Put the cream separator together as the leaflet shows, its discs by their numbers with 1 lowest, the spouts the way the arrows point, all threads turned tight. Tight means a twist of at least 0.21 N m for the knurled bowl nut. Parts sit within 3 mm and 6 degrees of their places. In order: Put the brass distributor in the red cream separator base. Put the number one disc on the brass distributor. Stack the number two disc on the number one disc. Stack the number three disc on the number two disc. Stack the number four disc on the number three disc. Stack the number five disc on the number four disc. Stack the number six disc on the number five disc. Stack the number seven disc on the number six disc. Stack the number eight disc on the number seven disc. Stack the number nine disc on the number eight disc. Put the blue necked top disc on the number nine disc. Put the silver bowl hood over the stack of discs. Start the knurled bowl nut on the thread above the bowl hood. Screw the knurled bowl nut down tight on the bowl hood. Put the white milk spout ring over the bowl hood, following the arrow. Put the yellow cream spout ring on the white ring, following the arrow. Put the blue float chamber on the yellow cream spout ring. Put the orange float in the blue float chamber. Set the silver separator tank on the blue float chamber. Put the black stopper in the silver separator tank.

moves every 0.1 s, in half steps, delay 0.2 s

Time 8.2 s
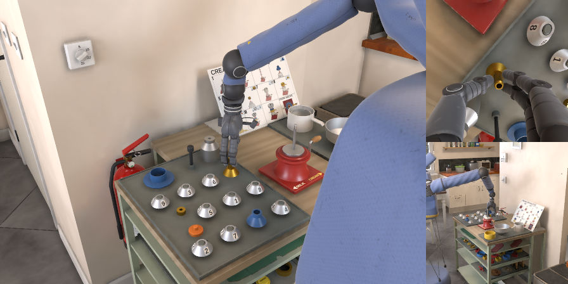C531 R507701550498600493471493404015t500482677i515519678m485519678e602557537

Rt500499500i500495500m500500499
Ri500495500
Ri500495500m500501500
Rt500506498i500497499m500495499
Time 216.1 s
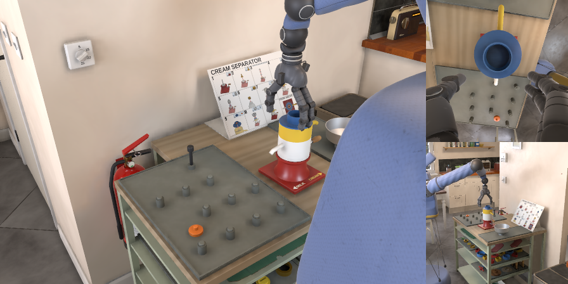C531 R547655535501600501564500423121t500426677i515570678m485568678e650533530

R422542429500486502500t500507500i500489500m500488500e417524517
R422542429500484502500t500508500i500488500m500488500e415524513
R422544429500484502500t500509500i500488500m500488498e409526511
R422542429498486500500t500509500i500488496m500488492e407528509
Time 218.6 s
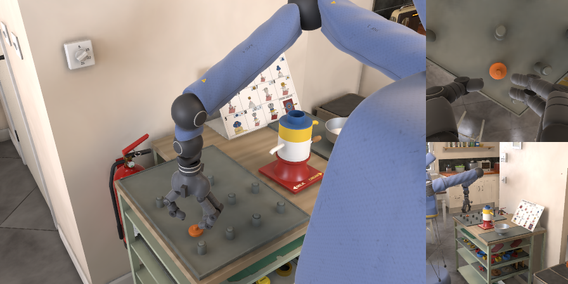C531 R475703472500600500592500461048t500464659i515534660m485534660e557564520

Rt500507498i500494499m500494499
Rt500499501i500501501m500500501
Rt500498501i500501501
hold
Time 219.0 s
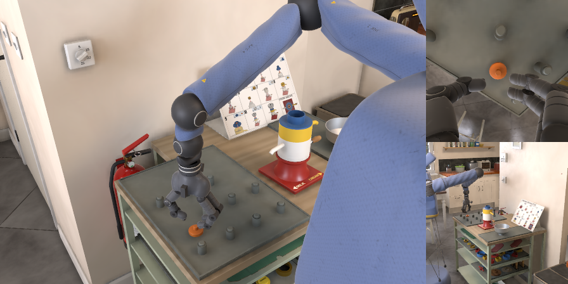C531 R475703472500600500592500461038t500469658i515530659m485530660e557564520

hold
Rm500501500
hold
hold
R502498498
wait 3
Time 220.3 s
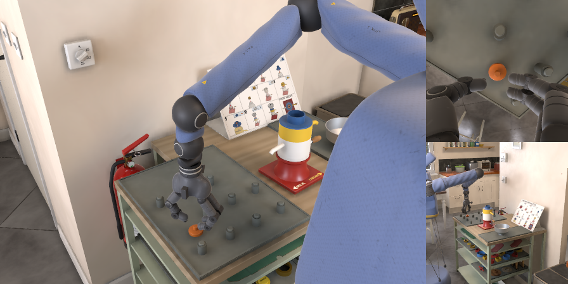C531 R476705472500600500592500461036t500470659i515529660m485529660e557565520

R500518498t500500499i500499499m500499499
R500508498t500499500m500499500
Rt500501500i500498500m500498500
Rt500502500i500499500m500499500
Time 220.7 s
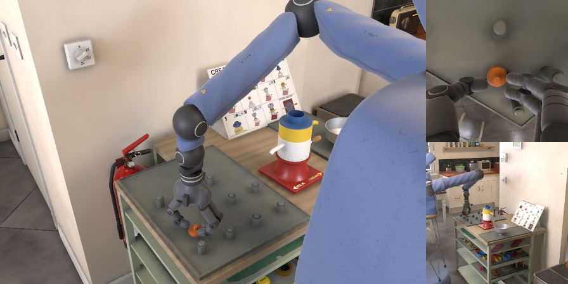C531 R476711472500600500592500461031t500472658i515526659m485526660e556569520

hold
Rt500503500i500498501m500497500
Rt500504500i500496501m500495500
Rt500504500
Rt500504500i500495500m500495500
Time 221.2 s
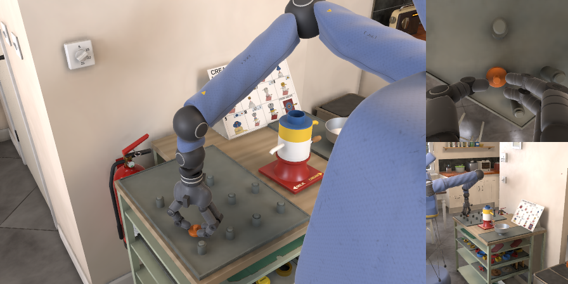C531 R476711472500600500592500461026t500475658i515524660m485523660e556569520

Rt500503500i500495500m500495500
Rt500503500i500495500m500495500
Rt500503500i500495500m500495500
Rt500504500i500495500m500495500
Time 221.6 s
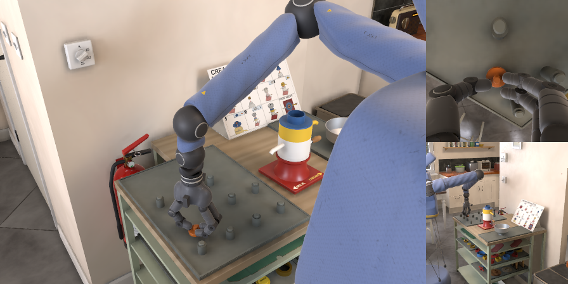C531 R476711472500600500592500461015t500479659i515517660m485516660e556569520

Rt500504500i500495500m500495500
Rt500504500i500495500m500495500
Rt500501500i500498500m500495500
Rt500500499i500499499m500500499
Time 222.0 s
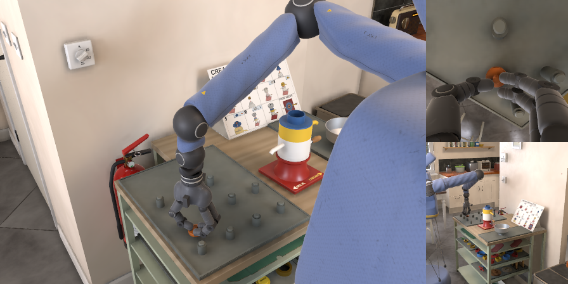C531 R476711472500600500592500461006t500483659i515512661m485510660e556569520

Rt500501498i500498498
Rt500503499i500497499m500500499
Ri500497499m500499500
hold
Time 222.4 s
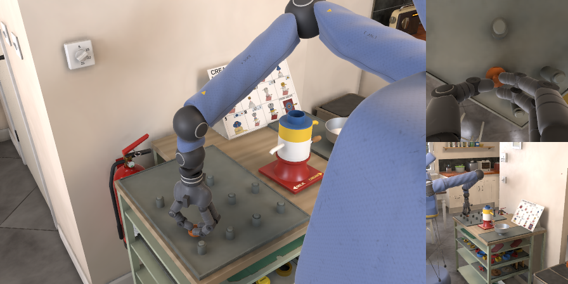C531 R476711472500600500592500461005t500483658i515512660m485510659e556569520

hold
R500490498
R500478500
R508462506
R521450515500504500500
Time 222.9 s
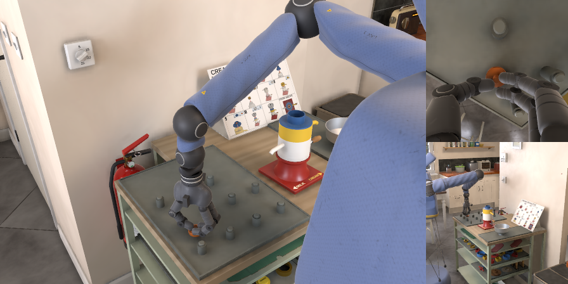C531 R476710472500600500592500461004t500484659i515513661m485509659e556568520

R542440533500508500500
R559436550500512500500e576452529
R571436558500514500500
R573440560500514498500
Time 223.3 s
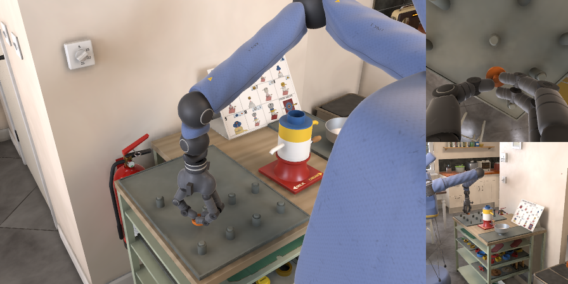C531 R482700477500600500590500457004t500484659i515513661m485509659e568559525

R572442562500514498500
R572442562500514498500
R573440560500514498500e597460518
R571440560500516498500e595458512
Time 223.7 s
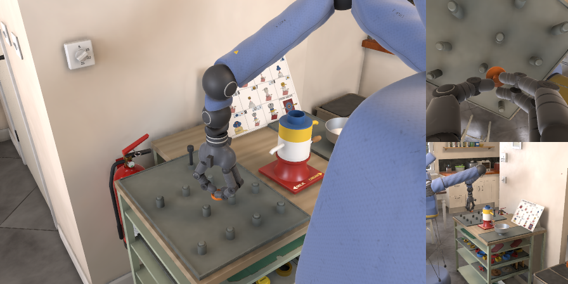C531 R498687491500600500586500448004t500484659i515513661m485509659e589550531

R571440560500516498500e600462510
R571442560500514498500e600468508
R572442562500514498500e600470504
R572442562500514498500e598468498
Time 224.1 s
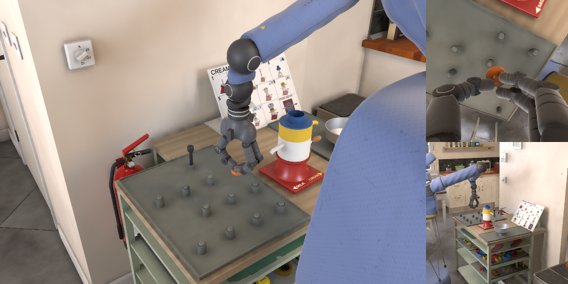C531 R511676503500600500580500440004t500484659i515513661m485509659e605543533

R573442560500514498500
R571440560500514498500
R571440560500514498500
R571440560500516500500e589474483
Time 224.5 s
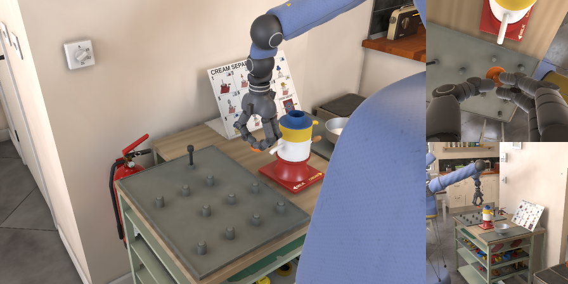C531 R529663518500600500572500431004t500484659i515513661m485509659e631535532

R573442560500516498500e585478483
R571442560502514498500e579482481
R571450560502514498500e573488482
R567460556500514498500e567494484
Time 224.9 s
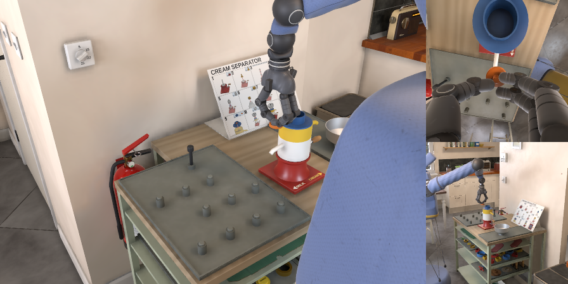C531 R544651531500600499564500424004t500484659i515513661m485509659e650531529

R553486545500510498500e549506493
R540510534500508498500e532516500
R521520517
R506518504502502498500
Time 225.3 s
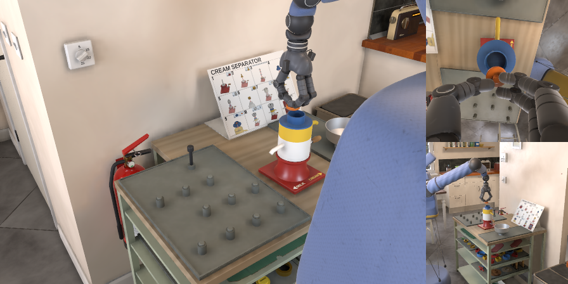C531 R557646543500600499558499418004t500484659i515513661m485509659e662531526

R498510498
R498502496
hold
hold
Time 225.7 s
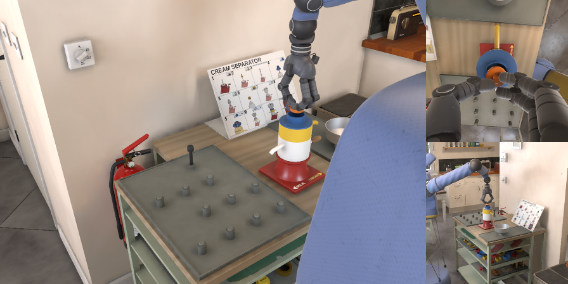C531 R559649545501600500556499417004t500484659i515513661m485509659e662532527

R500504498
R498512498
R498520498
R498522498
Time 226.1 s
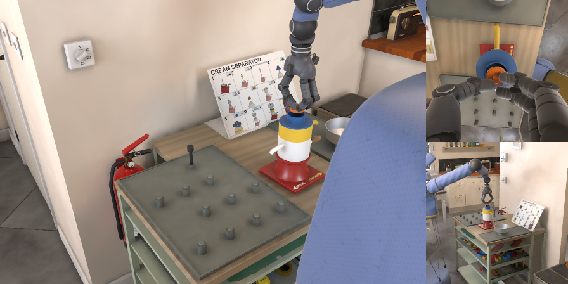C531 R559649545501600500556500417004t500484659i515513661m485509659e662532527

R500518498
R500512496t500501499
Rt500501500i500499500
R498500496t500499500i500501500m500501500
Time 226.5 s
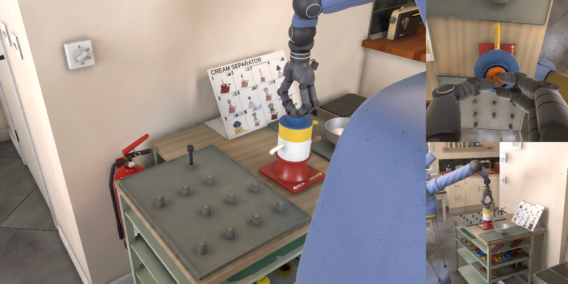C531 R559654545501600500556499417004t500484659i515513661m485509659e661535529

R498498498t500498500i500503500m500503500
Rt500496500i500504500m500504500
Rt500495500i500506500m500507500
Rt500494500i500508500m500511501
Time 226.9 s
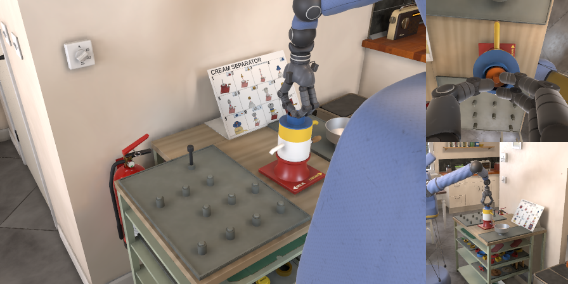C531 R559655545501600500556499417007t500482659i515514661m485510659e661536529

Ri500506499
Rm500506501
hold
hold
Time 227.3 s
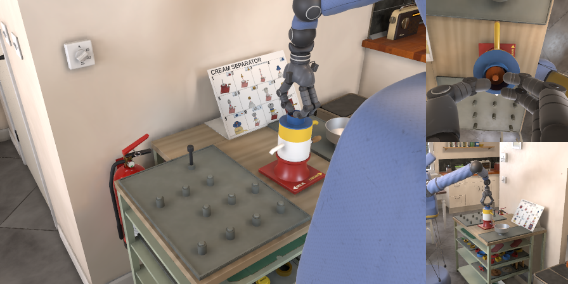C531 R559655545501600500556500417022t500476659i515522661m485521660e661536529

Rm500501500
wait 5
R498496496
hold
hold
hold
R498488498
R498480498
R498470496
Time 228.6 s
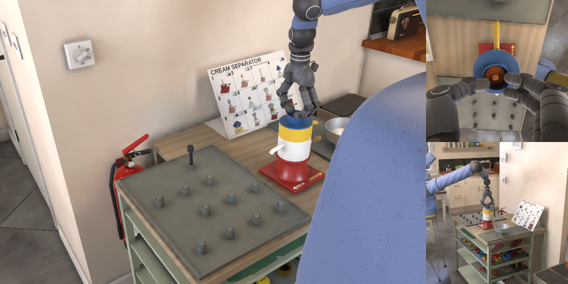C531 R559655545501600500556499417024t500476659i515523660m485522660e661535529

R500466496
R498470498e502484492
R498478498
hold
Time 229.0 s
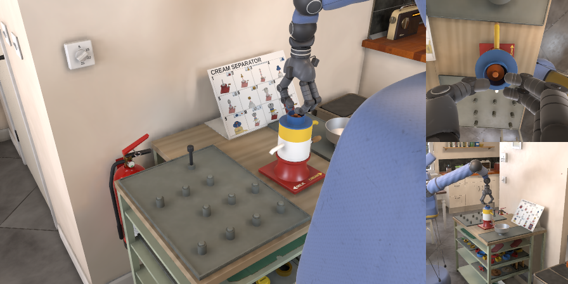C531 R559649545500600500556500417024t500476659i515523660m485522660e662532527

hold
hold
Rt500498502i500503502m500503502
Rt500484513i500517513m500517513
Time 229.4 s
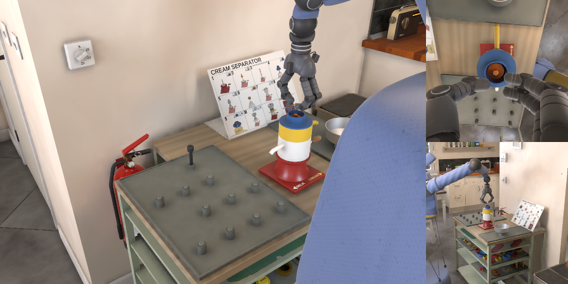C531 R559648545501600500556500417024t500476659i515523660m485522660e662531527

R498496496t500462520i500541520m500541520
Rt500446515i500554515m500554515
Rt500453504i500547504m500547504
Rt500471498i500527498m500527498
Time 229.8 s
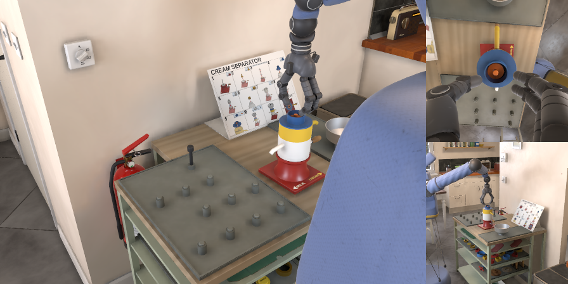C531 R559648545501600500556500417101t500438680i515562681m485562681e662531527

Rt500486497i500512498m500513498
Ri500505499m500505499
hold
R502496492t500508500i500492500m500491500
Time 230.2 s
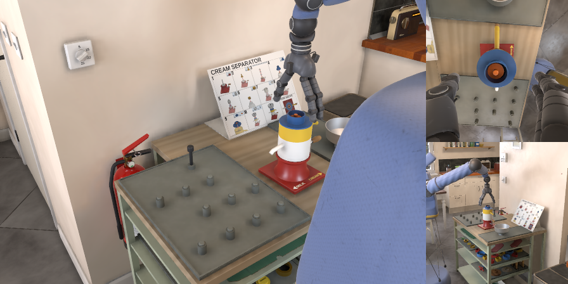C531 R559648545501600500556500417152t500408677i515590679m485591678e662531527

R509494485t500512500i500488500m500488500
R520492475t500511499i500490499m500490499
R528494468t500508499i500491499m500491499
R528496466t500507499i500490499m500490499
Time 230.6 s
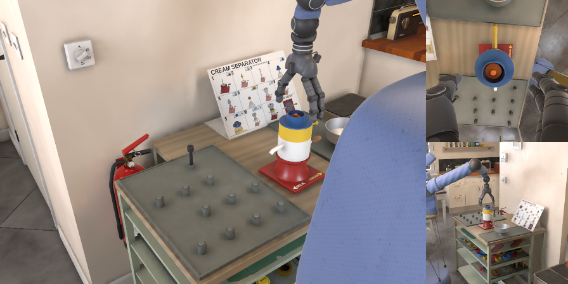C531 R561647542501600500556500417137t500419677i515579679m485579679e665531526

R522496475t500506500i500489500m500489500
R511498487t500506500i500488500m500488500
R502498492t500507500i500488500m500488500
Rt500508500i500488500m500488500
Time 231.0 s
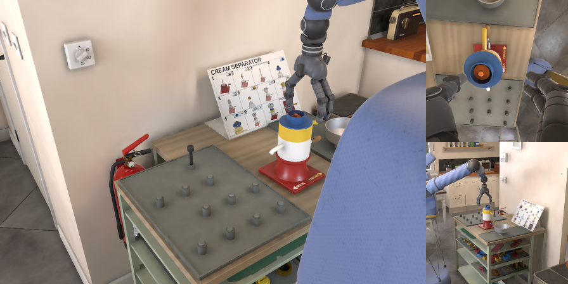C531 R566647538500600500556500417118t500427677i515568678m485568678e669532525

Rt500508500i500488500m500488500
Rt500508500i500488500m500488500
Rt500509500i500488500m500488500
Rt500510500i500495500m500495500
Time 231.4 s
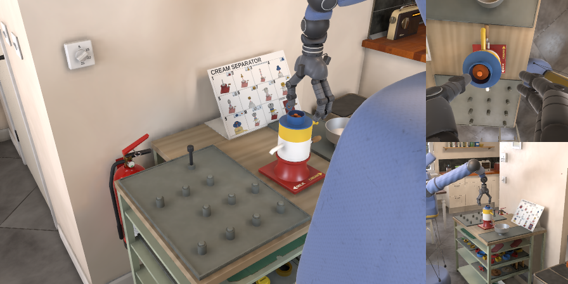C531 R566647537501600500556500417091t500437677i515551678m485551678e670532525

Rt500510500i500495500m500495500
Rt500510500
Rt500501500i500498500m500498500
Rt500502500i500496500m500497500
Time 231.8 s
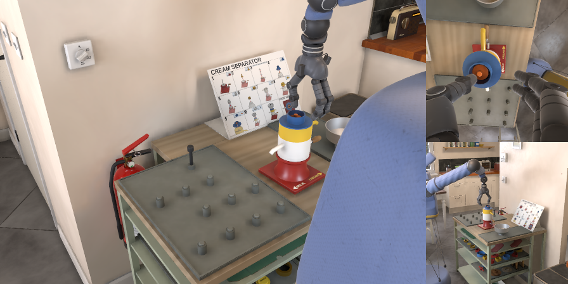C531 R566647537501600500556500417071t500450677i515544678m485543678e670532525

Rt500505500i500499500m500499500
Rt500505500
Rt500501500
R500504496t500502500i500501500m500501500
R500510494
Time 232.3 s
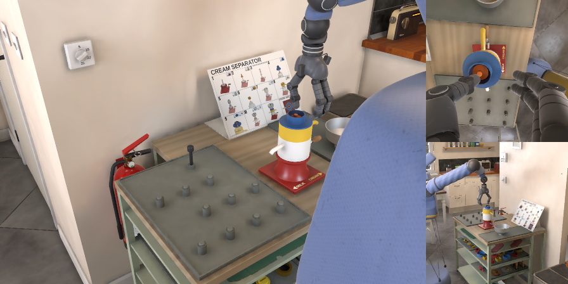C531 R566647537501600500556500417065t500454677i515542678m485542678e670532525

R502516492
R502518492
R502514494
R500508494e506506502
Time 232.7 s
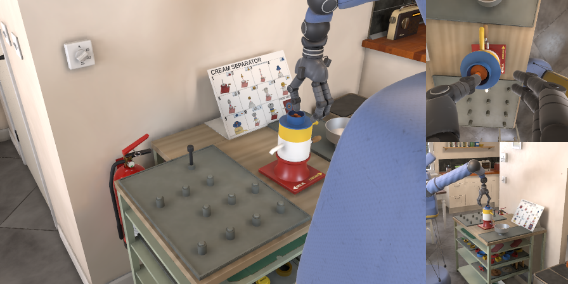C531 R567650536501600500556499417064t500456677i515542678m485542678e670534526

Re504502500
R498500496
hold
hold
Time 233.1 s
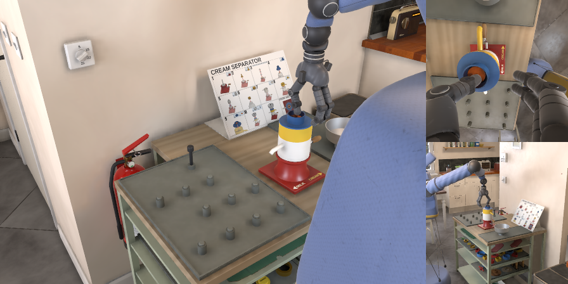C531 R567652536500600500556500417064t500456677i515542678m485542678e670534526

hold
R500500496
R502500494
R502498494
R502490496
R500482496
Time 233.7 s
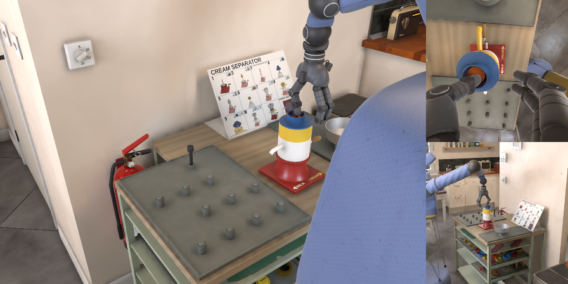C531 R567652536500600500556500417064t500456677i515542678m485542678e671534526

R498478496
R498482496
R498488498500500500500
hold
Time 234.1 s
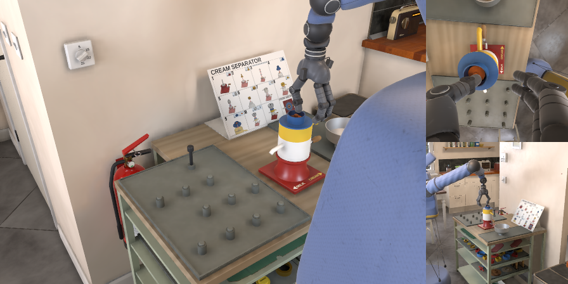C531 R568648536500600500556500417064t500456677i515542678m485542678e671533525

hold
R500498496
Ri500501500
Rt500488501i500512501m500512501
Rt500465501i500535500m500535500
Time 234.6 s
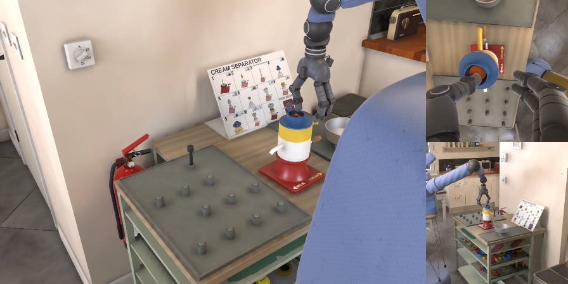C531 R568648536500600500556500417064t500456677i515542678m485542678e672532525

Rt500447493i500550495m500550495
Rt500446483i500559483m500559483
Rt500463483i500541483m500541483
Rt500479487i500524487m500524487
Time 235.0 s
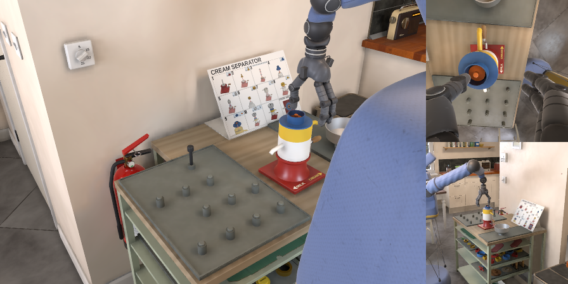C531 R568648536500600500556500417150t500412675i515584677m485584677e672532525

Rt500490493i500510493m500510493
hold
Rt500498498
R500498500t500508507i500495502m500495502
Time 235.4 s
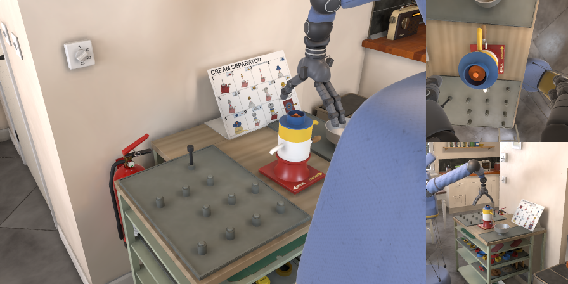C531 R568648536500600500556500417152t500383659i515618661m485617661e672532525

R508504506t500514511i500487508m500487508
R519512517t500513511i500488508m500488508
R538522536t500506505i500489508m500489508e534520498
R553532553t500504502i500494504m500494504e544530499
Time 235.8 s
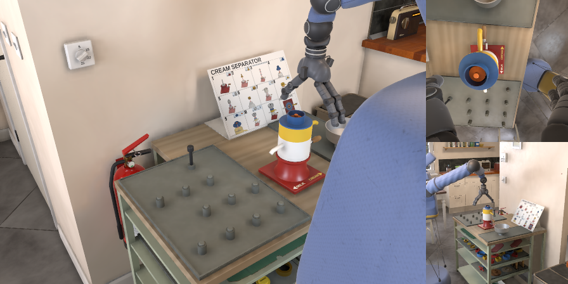C531 R569649537500600500556499417152t500392666i515610665m485610665e673534525

R566540564t500504502i500498501m500498501e552536497
R570544568t500501500i500498501m500498501e552540497
R572546572e548540497
R572546570t500499500e544542499
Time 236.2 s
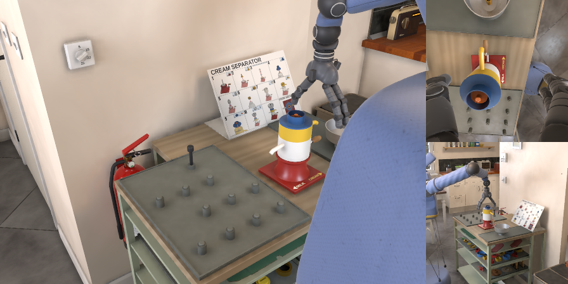C531 R581657549500600499556499417152t500398670i515603670m485603670e683540524

R570544570e542536497
R570544570e534536498
R572544570e532536498
R572544570e528536500
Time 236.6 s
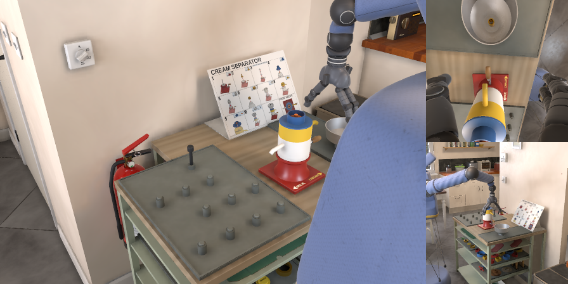C531 R594666563500600499556499417152t500397670i515602671m485601671e690546524

R568542568e524532499
R562538562e516528501
R551532551
R540522540e512534505
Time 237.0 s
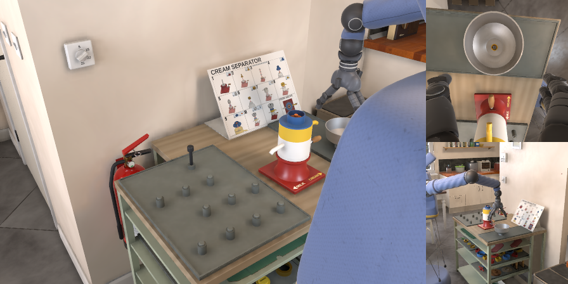C531 R611677580500600499556499417152t500397670i515601671m485601671e696554523

R527514526e514538505
R515508513e510532505
R506500504e506518502
hold
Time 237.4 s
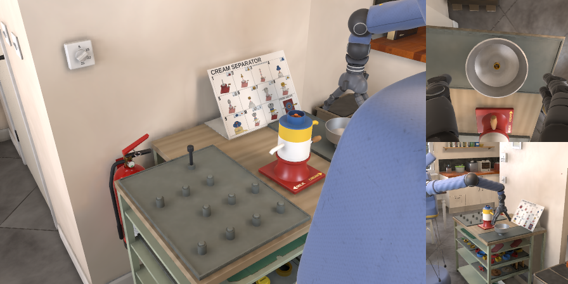C531 R619682588500600499556499417152t500397670i515601671m485601671e699560524

hold
hold
R496506498t500507504i500497503m500496503
R496518496
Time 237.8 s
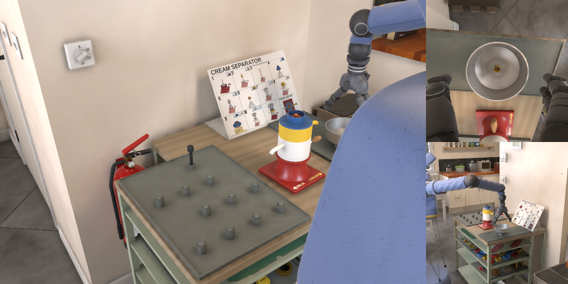C531 R620682588500600500556500417152t500397670i515601671m485601671e699560524

R498532496t500505503i500495503m500496503
R498538496m500499501
R498532498t500508504i500491504m500493503
R498518498t500502501i500497502m500496502
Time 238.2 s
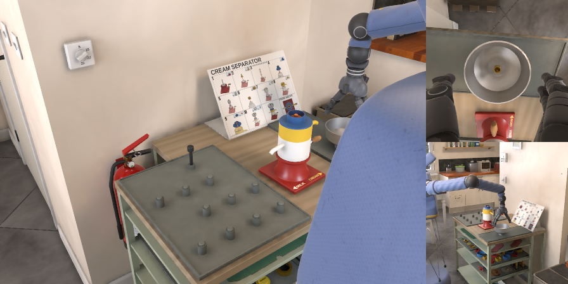C531 R619686588500600499556499417152t500403674i515599674m485598674e699562524

Rt500508503i500493503m500492503
Rt500496498i500502499m500501500
hold
Rt500501500i500494501m500492501
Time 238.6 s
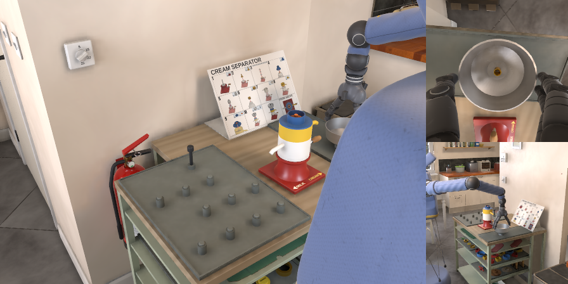C531 R619692588500600499556499417152t500409677i515591677m485591677e698565525

R500498498t500506502i500497502m500496502
Rt500507501i500496501m500497501
Rt500506501i500494501m500498501
Rt500499500i500494500m500499500
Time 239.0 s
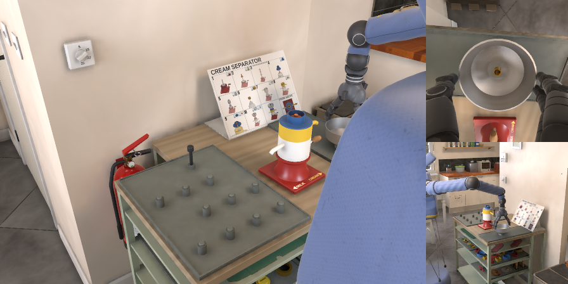C531 R619692588500600500556499417152t500410676i515590678m485589678e698565525

Rt500505503i500496502m500496502
Rt500517505i500490504m500488504
Rt500528507i500482506m500480506
Rt500529506i500478506m500478505
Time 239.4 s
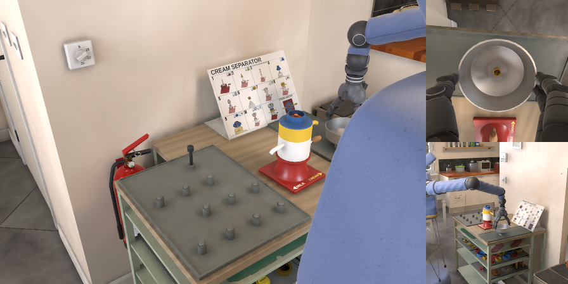C531 R619692588500600500556500417152t500411677i515587678m485588678e698565525

hold
Rm500478505
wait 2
R498488498
R498476498
R498456496
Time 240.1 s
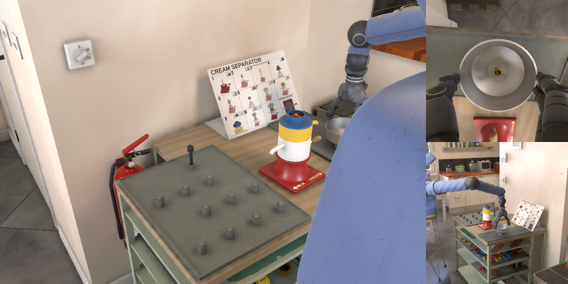C531 R619692588500600500556500417151t500413678i515587678m485587678e698565525

R496436494e502476492
R489412489e499462490
R477396483e495456490
R463396474e488456491
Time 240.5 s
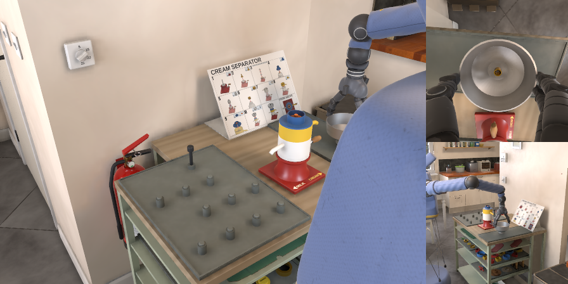C531 R619682588500600500556500417151t500413678i515587678m485587678e700559523

R452402465e482458495
R442412459e476460499
R435418454e468454500
R429424450e458436496
